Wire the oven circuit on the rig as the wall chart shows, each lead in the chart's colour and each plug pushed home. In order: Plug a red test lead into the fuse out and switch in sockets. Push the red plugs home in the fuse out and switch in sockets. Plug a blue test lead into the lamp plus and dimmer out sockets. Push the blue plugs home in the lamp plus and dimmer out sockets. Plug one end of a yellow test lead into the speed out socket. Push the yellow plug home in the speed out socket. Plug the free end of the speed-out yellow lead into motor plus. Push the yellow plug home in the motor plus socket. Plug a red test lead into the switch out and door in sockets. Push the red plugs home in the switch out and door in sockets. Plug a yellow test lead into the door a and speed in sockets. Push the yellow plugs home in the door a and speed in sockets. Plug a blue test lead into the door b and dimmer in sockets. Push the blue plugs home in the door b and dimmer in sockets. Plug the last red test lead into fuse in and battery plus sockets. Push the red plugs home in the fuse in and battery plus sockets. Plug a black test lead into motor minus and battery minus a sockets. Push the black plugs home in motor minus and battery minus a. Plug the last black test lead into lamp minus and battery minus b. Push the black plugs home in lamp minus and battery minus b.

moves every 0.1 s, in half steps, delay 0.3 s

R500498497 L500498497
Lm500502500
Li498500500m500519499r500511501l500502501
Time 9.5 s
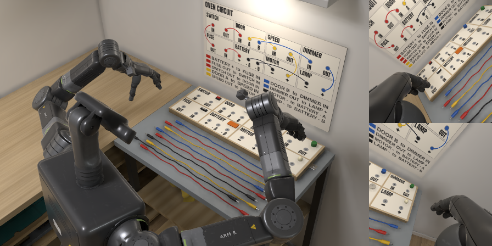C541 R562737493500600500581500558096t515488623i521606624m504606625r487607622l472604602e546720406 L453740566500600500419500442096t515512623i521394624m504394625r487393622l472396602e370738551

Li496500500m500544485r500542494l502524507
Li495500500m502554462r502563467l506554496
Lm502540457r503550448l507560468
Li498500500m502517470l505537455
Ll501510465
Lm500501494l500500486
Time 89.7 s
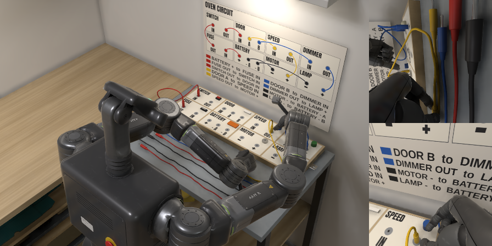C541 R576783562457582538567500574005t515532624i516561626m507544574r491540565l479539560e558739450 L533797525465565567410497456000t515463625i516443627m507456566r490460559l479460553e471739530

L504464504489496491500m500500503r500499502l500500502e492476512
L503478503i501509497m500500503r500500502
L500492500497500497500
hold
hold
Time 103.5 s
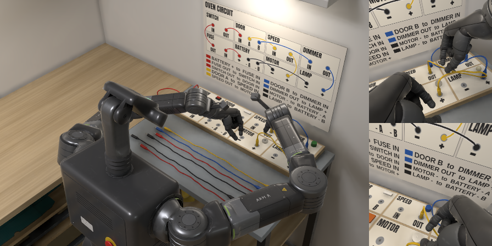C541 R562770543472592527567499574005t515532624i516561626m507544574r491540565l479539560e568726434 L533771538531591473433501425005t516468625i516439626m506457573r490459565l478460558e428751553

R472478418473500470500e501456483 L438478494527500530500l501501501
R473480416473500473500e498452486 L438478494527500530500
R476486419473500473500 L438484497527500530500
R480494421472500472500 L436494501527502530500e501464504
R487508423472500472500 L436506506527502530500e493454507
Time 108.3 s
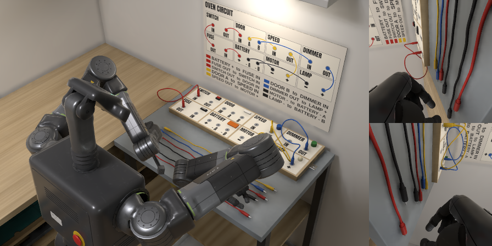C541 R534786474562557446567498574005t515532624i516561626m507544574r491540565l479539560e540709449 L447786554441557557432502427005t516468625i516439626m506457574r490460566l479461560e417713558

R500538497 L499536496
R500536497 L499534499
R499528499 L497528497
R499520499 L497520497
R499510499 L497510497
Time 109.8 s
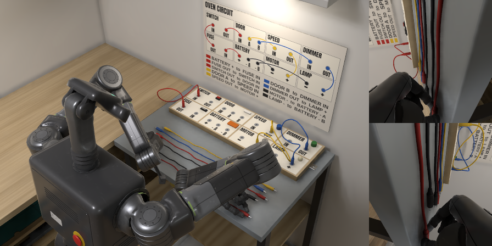C541 R534798474561557446568497573002t514535624i515559626m507544574r491540565l479539560e540718453 L447798553441557557432503426001t514464625i515440627m506457574r490460566l479461560e421722557

Rt501509497i502488496m500500497r500500497l500500497 Lt502491496i502512495m500500497r500500497l501500497
Lt501490497i502513496m500500497r500500497l501500497
Ri502487496m500500497r500500497l501500497 Lm500500497r500500497l501500497
Rm500500497r499500497l501501498 Lm500500497r500500497
Rm500500497l501501498
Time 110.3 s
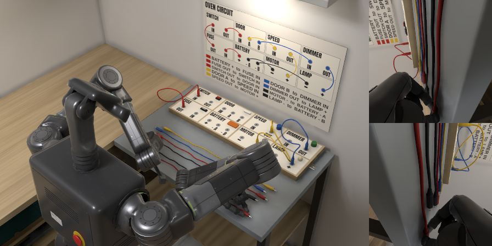C541 R535798474561557446568497573000t514537624i516558626m507544572r491540564l479539558e539718453 L447798554441557557432503426000t515463624i516442626m506457572r490460564l479461558e421722557

Rm500500497r500500497l500500498 Li502512496m500500497r500500497l500500498
hold
Rm500500497r500501497l500500498 Lm500500497r500499497l500499498
R497498497 L499496499
R497492497m500500497l500501498 L499490499m500500497r500499498l500499498
R494476500504500504500e503476492 L502474496497502497500t502492498i502510497e493476501
R493456504508500509500t502507498i502491497m500501498r500501499l500501499e507458478 L505456493491502492500t501494498i501507498m500499499r499498500l500499500e480458504
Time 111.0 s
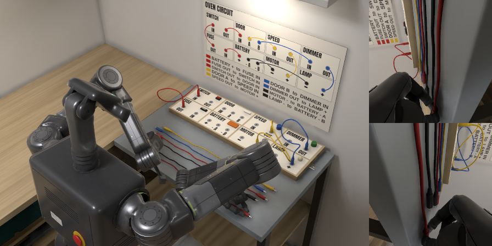C541 R535798474561557446568497573000t514537624i516558627m507544567r490540559l479540553e540718453 L447798554441557557432503426000t514463624i516442626m506456567r490460559l479460553e421722557

R490438506513500515500t501505499i501494498m500501500r500502500l500501500e514446461 L509440489482504486500t501494498m500499501r499499501l500500501
R487428509520500522500m500500502r500501501l500500501 L509428486477504483500i501506498m500500503r500500502l500500502
R483426517523498525500m500499503r500500502l501499502 L512426489473506479500r500500502
R480428529524498527500m500499503r500499502l501499502 L516428497472506477500
R476438545523500525500 L518440508471506480500
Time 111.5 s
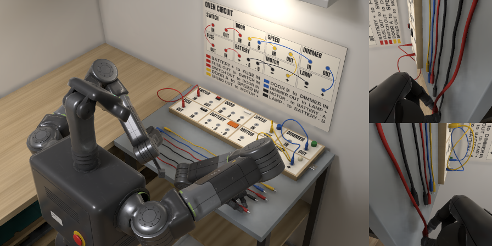C541 R533790475558564449568498573000t515535624i516556626m507545563r490542557l478541552e541711448 L448790552445564554431501427000t514464625i516443626m507456564r490458557l478459552e416715558

R471448566523500525500e497476487 L521454521473506481500
R467454583521500524500e493482507 L524464533474506480500m500500501r500501501l501501501
R463458591521498524500e486486520 L523470538474504480500
R462462593521498524500 L525472540474504480500
R465462593521500524500 L525470540477506480500e439502498
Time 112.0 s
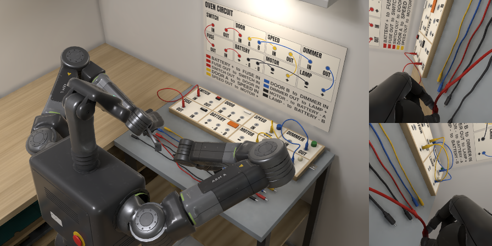C541 R527775485541584464568498573000t515535625i516556626m507544567r490541559l479540554e544701436 L453775552460584538427497431000t514464624i516442626m507456567r490458559l478459554e395705561

R463462591520500522500t501507498m500500501r500500501l500500501 L523470538477506480500
R463462591520500522500 L523472538477506480500
R465462593521498524500e484504533 L525472540474506480500
R465464593521498524500e482506534 L525474540476504482500
R465464593523498523500t501507498i501493498m500500499e482510537 L526472538477504480500
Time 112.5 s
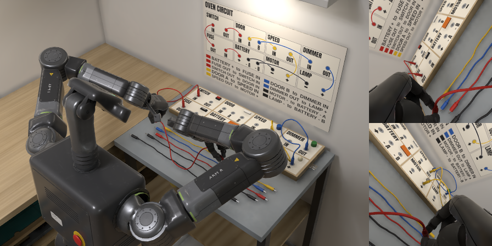C541 R517765510522596481568499574000t515535625i516556626m507544567r490541560l479540554e540700443 L461768562477595520423495436000t514464624i516442626m507456568r490459560l479460555e379706561

R466470591523500523500t501508498i501492498r499500499l500500499e481516539 L526476538477506480500
R476474591524500524500t501509497i501491497m500500498r499501498e485520532 L532476542474506480500
R486482590525500526500t502510497i502490497m500500498l500501498e488528529 L537480545473506479500
R499494589524500527500m500500497r500501498e493538525 L544484549472506477500
R509502588525498528500r500501498l501501498e496546522 L548488551470506476500t502494498
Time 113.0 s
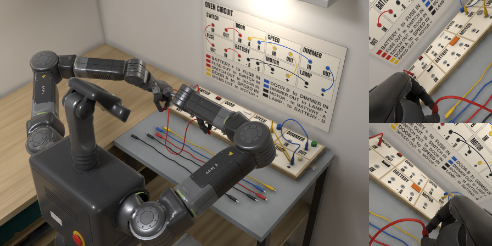C541 R507757536502600498567500574000t515536625i516557626m507544567r490541560l478540555e535702453 L468762572494600499419494441000t514464624i516443626m507456568r490459560l479460555e372709561

R515510586528498529500m500501498r500501498l500501498e497550521 L551494551470506476500t503493498i501507498
R516510587528500529500 L553492554470506476500
R515510586528500529500 L552494553470506476500t502493498
R514510582527500527500 L549494550472506477500
R511508570523500523500 L541496541477504480500t501493498
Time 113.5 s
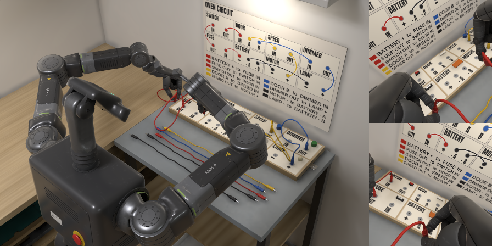C541 R506755560478596519566501575000t515536624i517556626m507544564r490543557l478542552e533711460 L480759584512595473415496447000t515464624i516443626m507456568r490459560l479460555e377714563

R508506549517500517500 L530496527482502486500t501492498i501508498
R505502527511500509500 L516496515491502492500t501491498m500500499r500499499l500499499
Lt501492498m500500498r500499498
Rt501507498i500493497 Lt501494499i500507498m500500499r500499499
Rt501505498i500495498m500499502r500499501l501499502
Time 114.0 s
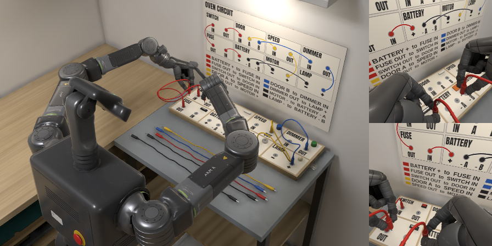C541 R508757581458583536566501575000t515536624i517556626m507545563r490543556l478542551e529722466 L492758595526583451413499451000t515464624i516443626m507456568r490459560l479460555e393724564

Rm500499503r500499502 Lt502494498m500500501r500500501l500500501
Rt501506498r500499503l501499503 Lt502493498i501506498
Rm500500502
L502496496
R500498494
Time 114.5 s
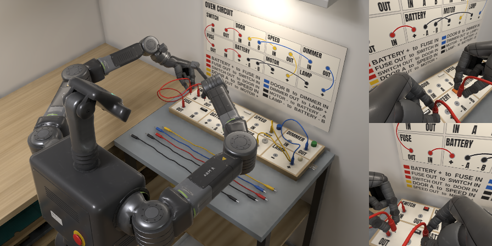C541 R508757582457582538566500575000t515535624i516557626m507544565r490542557l478541552e528724467 L492757596527582450412500452000t515464625i516443627m507456567r490458559l478459554e395724564

hold
hold
hold
B501500500
B507500500
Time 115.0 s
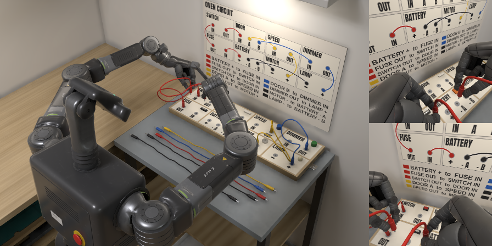C541 R508758582457582538566500575000t515535624i516557626m507544567r490542560l479541554e528724467 L493757596527582450412500452000t515464625i516443626m507456567r490458560l478459554e395724564

B519500499
L504500499 B533501499
B542501498
B546501498
B544501498
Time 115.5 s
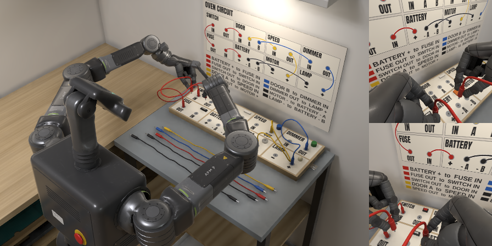C541 R510757584458582538566499575000t515535624i516557626m507544567r490542560l479541554e531724470 L494756598527582450412500452000t515464625i516443626m507456567r490458560l478459554e398724567

B538501498
B526500499
B513500500
hold
Lt500493498m500500501
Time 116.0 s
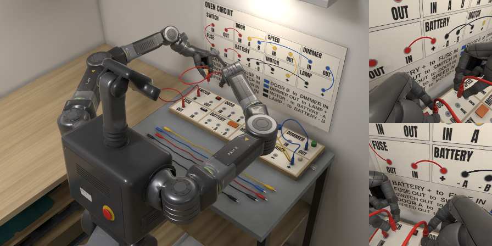C541 R527758602457582538567500575000t515535624i516557626m507544567r490542560l479541554e546724486 L512758616526582449412499453000t515464625i516443626m507456567r490458560l478459554e413724584

hold
hold
hold
hold
hold
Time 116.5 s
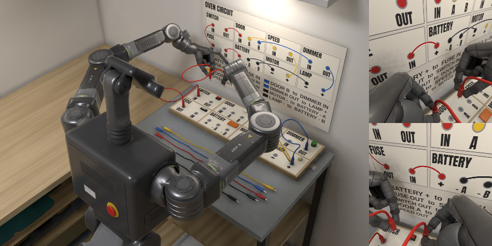C541 R528757603458582538567500575000t515535624i516557626m507544567r490542560l479541554e548723488 L513757617527582450412500453000t514464625i516443626m507456568r490458560l478459554e415724587

hold
hold
hold
hold
hold
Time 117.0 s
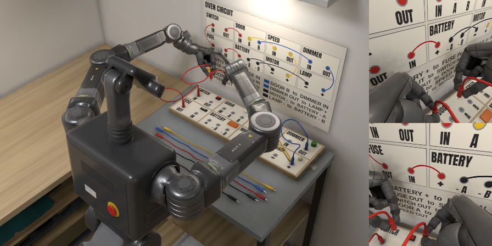C541 R529758604457582538567500575000t515535624i516557626m507544567r490542560l479541554e548724488 L514757618527582450412500453000t514464625i516442626m507456568r490458560l478459554e415724587

R499510496 L499510496
R499524496 L499524496
R500548497 L499548499
R500562500 L500564500
R499574499 L500574497
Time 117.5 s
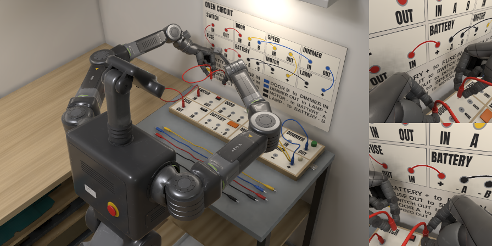C541 R529758604457582538567500575000t515535624i516557626m507544567r490542560l479541554e548724488 L514758618527582450412500453000t514464625i516442626m507456568r490458560l478459554e415724587

R500568497 L500570497
R500558497e494528503 L499560496
R499546496e494520503 L499546496e507522496
R499530496 L500530497e507512496
R499518496 L500518497e509508498
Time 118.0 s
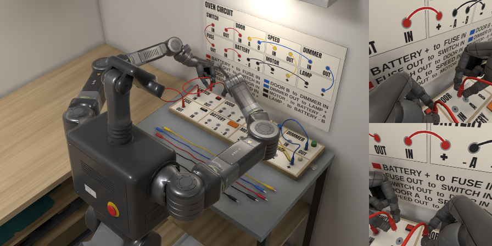C541 R529774604457582538567500575000t515535624i516557626m507544567r490542560l479541554e547733489 L513774618527582450412500453000t514464625i516442626m507456568r490458560l478459554e415733587

R500508497
R500502497
hold
hold
hold
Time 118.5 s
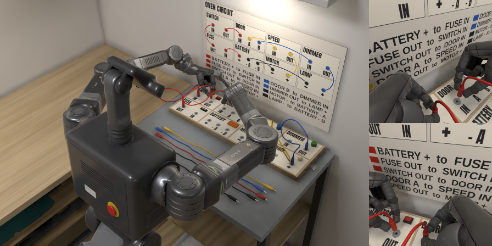C541 R528783604457582538567500575000t515535624i516557626m507544567r490542560l479541554e547737489 L513783618527582450412500453000t514464625i516442626m507456568r490458560l478459554e416736586

R500500497t501507498i501494498m500500501r500499501 L499500499t502492498i501507498
R499506499t501508498i501493498m499500500r500499500 L499502499501500501500i501508497m500500499
R499510499499500499500r500500499l500500499 L500506497t502491497m500500498r500500499l501500499
R499508499i501492498m500500498 L502504496501500501500t502491497
R500506497 L500504497501500501500m500500498r500500498
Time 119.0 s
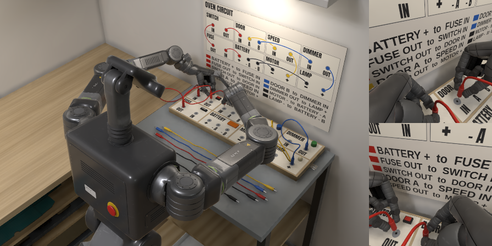C541 R529783604457582538567500575000t515535624i516557626m507544567r490542560l479541554e547737489 L513783618527582450412500453000t514464625i516442626m507456568r490458560l478459554e416736586

R500504497r500501499 L500504497l500500499
R500504497 L500504497i501509498
L500502497
R499500496
hold
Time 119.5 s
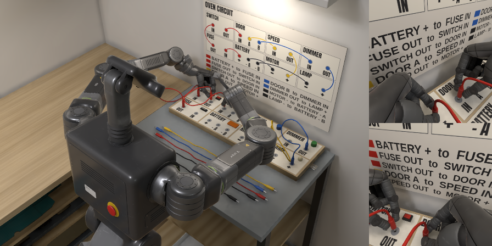C541 R529785604458583537567500575000t515536624i516557626m507544566r490542559l478541553e546738489 L513785618526583450412499453000t515463624i516442626m507456566r490458559l479459553e417737586

hold
R500498497
hold
R500500497 L499500496
R500504497 L499502496
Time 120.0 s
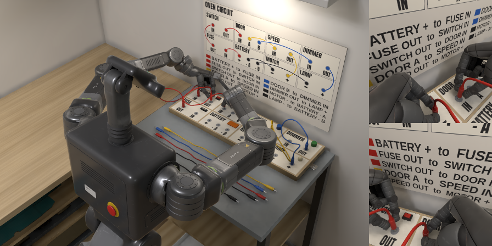C541 R528786604458583538567500575000t515536624i516557626m507544566r490542558l478541553e546738489 L513785618526583450412499453000t515463624i516442627m507456566r490458558l478459553e417737586

R500504497 L500504497
R499504496t501508497 L500504497
R500504497t501510497i502490497m500500499r500500499l500500499 L500504497t501490497i502511496m500500499r500499499
R500504497t501511497i502489496m500501498r500500498l500501498 Lt501489497i502512496m500499498l500499499
Rt501512496i502488495r500501498 L499504496t501487496i502513495r500499498
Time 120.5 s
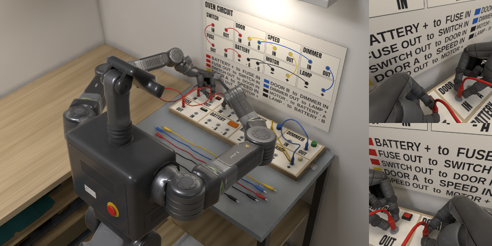C541 R529786604458583538567500575000t515536624i516557626m507544566r490542558l478541553e546739489 L513786618526583450412499453000t515463624i516442627m507456566r490458558l478459553e417738586

R499504496t501514496i502486495m500500498 L499504496t501485495i502514495l500499499
R500506497t501515495i502486495m500500499 L499506496t502484494i503515494m500500499
R500510497 L500508497l500500499
L500510497
Ri503485494 Lt501485495
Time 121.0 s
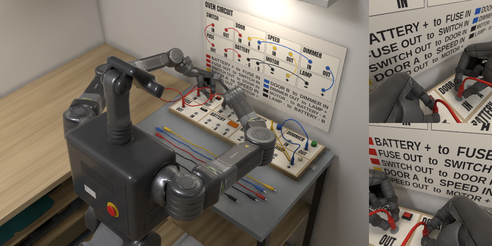C541 R528787604458582538567500575000t515536624i516556626m507545564r490543556l478542551e546739489 L513786618526583450412499453000t515463625i516443626m507455564r490457557l478458552e417738586

hold
L500502494
hold
hold
hold
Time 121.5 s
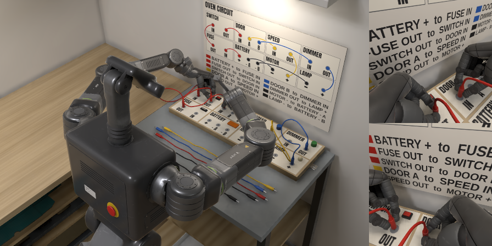C541 R528788604458582538567500575000t515537624i517556626m507545563r490543556l478542551e545740489 L513787619526583450412499453000t516462624i517443626m507455563r490457556l478458551e417739586

hold
Rt501513496i501487496 Lt501487495i501514495
R502500496t500506498i500494498 L500500497t500494498i500506498
Rt500499500i501500500 Lt500501500i501500500
R500498497i501501500 L499496496i501499500
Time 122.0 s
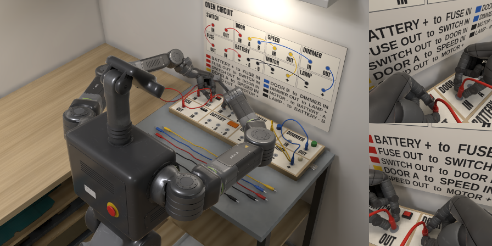C541 R528788604458582538567500575000t515537624i517556626m507545563r490543556l478542551e545740489 L513787618526583450412499453000t515463624i517443626m507455563r490457556l478458551e417739586

R499490499t500498500i500501500 L500490494t500501500i500498500
R497478500t500498500i499502500 L502482493t500502500i500498500
R497472500t500498500i499502500 L505476493t500503500i500497500
R497474497i500502500 L502476493
R499482499i500502500m500500501r500500501l500500501 Lm500500501
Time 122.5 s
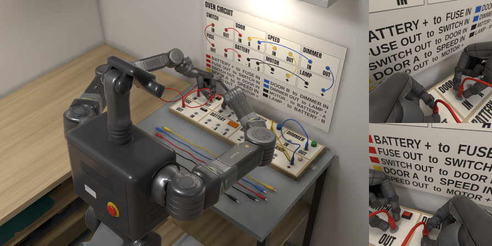C541 R528787604458583537567500575003t514534624i517558626m507545563r490543556l478542551e545739489 L513786618526583450412499453002t515465625i517441626m507455563r490457556l478458551e417738586

Ri500501499m500498504r500499502l501498503 L500492497i499500500m500499503r500502504l500501501
R500498497i499501499m500499503r500497504l500499503 Lm500500506r500501504l501502505
Rm500499507r500499503l501498505 Li499501499m500502507r500500505l501501504
Ri499500500m500500505r500497504l500500503 Lm500501504r500501505l500500504
Rm500500503r500498503l500500503 Lm499500502r500501505l500501504
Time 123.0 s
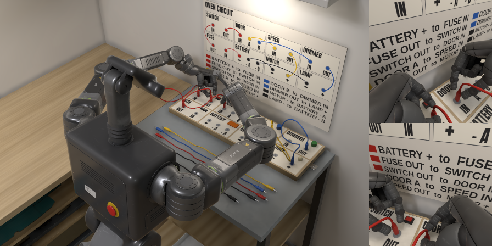C541 R528783605458583537567500575005t514533624i516561626m507544566r490542558l478540553e546737490 L514783618526583450412499453006t515467625i516438626m507455565r490458558l478459552e416737586

Rt501503500i500498500m499500504r500500505l501499503 Lt500497500i500503500m499500504r500501504l501501504
Rt501505500i501495500 Lt500495500i500504500l501501503
Lt500495500i500505500
R499498496t500504500i500495500 Lt500495500i501505500
Rt500504500i500495500 Lt500495500i501505500
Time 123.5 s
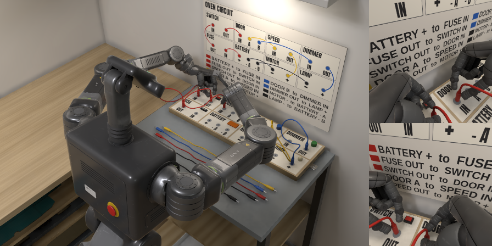C541 R528783604458583538567500575003t515534624i516560625m506543573r490540565l479539559e546737490 L514783618526583450412499453003t515466625i516440625m506456573r490460566l479461559e416737586

Rt500501499i500498499 Lt500498499i500502499
Rt500505498i501494497m500500498r500500498l500501499 Lt500494497i500506497m500500498r500500498l500500498
Rt500508498i501492498m501500497r500500497l500500497 Lt500491497i501509497m501500497r500500497
Li501508498l501500497
Rm500500497r500500497l500500497 Lm500500497r500500497
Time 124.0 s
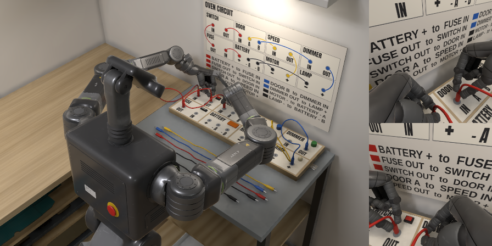C541 R528783604458583538567500575000t515537625i516556626m506543574r490540566l479539559e546737489 L514783618526583450412499453000t515463625i516444626m506456574r490460566l479461560e416736586

Ri501492497m500500497r500500497 Lm500500497r500500497l501500498
Rt501508497m500500497l500501498 Lm500500497l500499498
hold
Rm500501498r499501498l500501499 Lm500500498r499499498l500499499
hold
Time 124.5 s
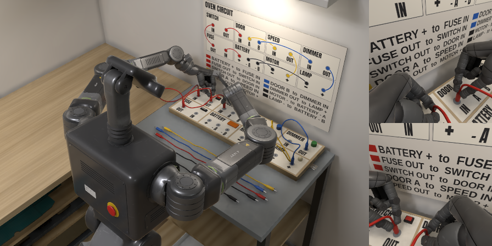C541 R528783604458583538567500575000t515538625i516555626m506543569r490540561l479539555e546737489 L514783618526583450412499453000t515462625i516445626m506456569r491460561l479461556e416737586

hold
R500502497 L500504497
R500508497 L500510497
R500514497 L499514499
R502518496 L499518499
R503520497 L499522499
R503524497 L499524499
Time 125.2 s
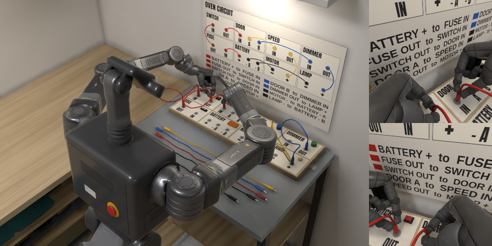C541 R528783604458582538567500575000t515538624i516555626m506544567r490541559l478540554e546738489 L514783618526583450412499453000t515462625i516445626m507456567r490459560l479460554e417737586

R502528496 L496528498
R502528496e499506501 L496530498
hold
R502520496
hold
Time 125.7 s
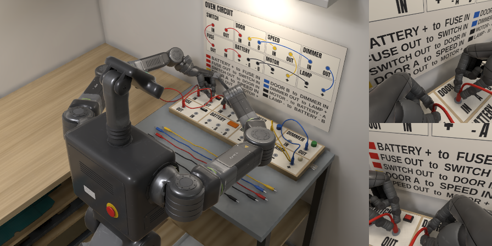C541 R528785604458582538566499575000t517537624i516555626m506544567r490541559l478540554e545739489 L514785618527583450412500453000t517462625i516445626m507456567r490459560l479460554e418738586

hold
hold
R502518496t499506499i501495499 L499518499t499494499i501505499
R502514496t500501500i500499500 L499514499t500499500i500501500
R502506496t500499500i500501500 L499508499t500501500i500499500
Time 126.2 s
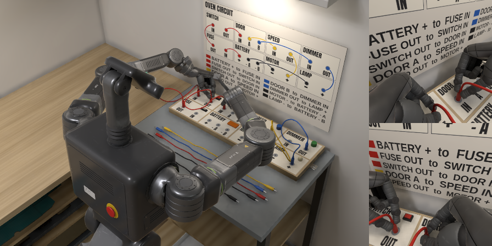C541 R528786604458582539566499575000t517537624i516555626m506544567r490541559l478540554e545739490 L514785618527582450412500453000t517462625i516445626m507456567r490459560l479460554e418739585

R503498494t500498500 L497500500i499498500
R508490488t499498500i499502500 L493490507t499502500i499497500e499486501
R511478479499500499500t499498499i499502499 L485478511501500501500i500498499
R502464463499500496500t499497499i499503499 L474464502506498503500t498504499i500496499m500500502r500500502l500500501
R488458448493500493500t499498500i500504500m500500502r500500502l500500502 L461458484508498506500t498502499m500501503r500501504l500501502
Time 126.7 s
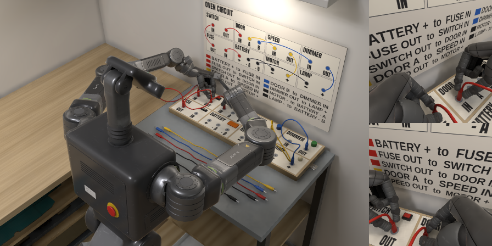C541 R529786604458583537567500575001t518535625i516557626m506544567r490541559l478540554e546738489 L514786619526583450412499453000t519465625i516443626m507456567r490459560l479460554e418739586

R466452436489500488500r500498503l501498503 L445452460514498509500m500502504r500501505l500501504
R451446428487500485500t499500500m500500502r501498503e521446481 L438448440516496512500m500501504r500501503
R446448419484500482500m500500502r500499503l501499503e516440482 L438448432519496515500t499500500r500500502
R455452411481498479500t499500500m500500502r500500502e512438484 L445454433522496518500r500500502l501500502
R468460402479498476500t499500500m500500502r500500502 L456464440524496521500m500499502
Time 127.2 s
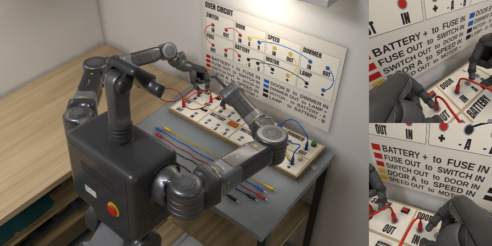C541 R526777593464587533567500574005t516532625i516561626m507544569r490540562l478539556e553732483 L504777616522588457413498451004t516467624i516439625m507458571r490460564l478461557e406731587

R481466396476500473500m500500502r500501502l500500501 L466474447526494523500
R490472393475500472500m500500502 L471480453526494523500
R491472392475500472500m500500502e504440480 L473480455529494523500e495466494
R491474389473500473500e501440480 L473482455529494523500e503462494
R494476389472500472500m500500501e498446483 L474484456529492523500
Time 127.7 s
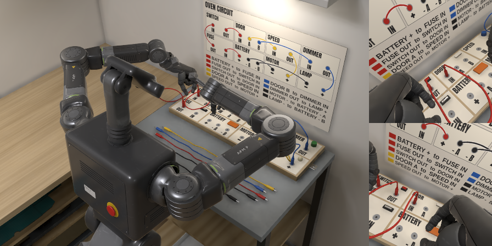C541 R518767568483597518567498574005t515532624i516561626m507544572r490540565l479539559e557717477 L491768602509597477416495446005t515468625i516439625m507457574r490460566l479461560e390719585

R507484397473498470500m500499501e498456483 L474490459530492524500
R522494405473498470500e501464483 L475498460530494524500
R543510416473500470500e502472479 L478506463530494524500
R558522424473500470500 L479516465531492526500
R569530430472500469500 L479522468531492526500
